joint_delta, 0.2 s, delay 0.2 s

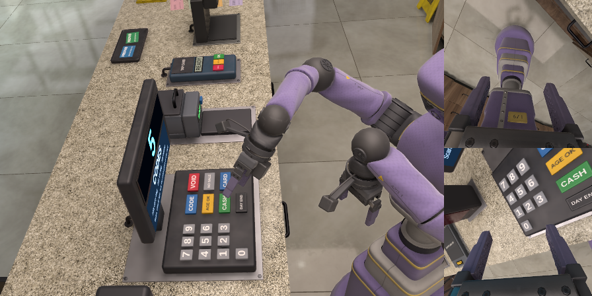R joints 141 35 -123 78 -76 67 -80, 503 -187 1119, 56 -3 -83, -74 -46 -49, 68. L joints 119 13 -71 84 112 -115 80, 327 2 1123, 0 0 -100, 0 -100 0, 68. Torso joints 319. Camera 766 335 1833, -30 -64 -71, -86 50 -9

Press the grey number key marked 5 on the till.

R507504501508502507503500 L500500500501500500500500
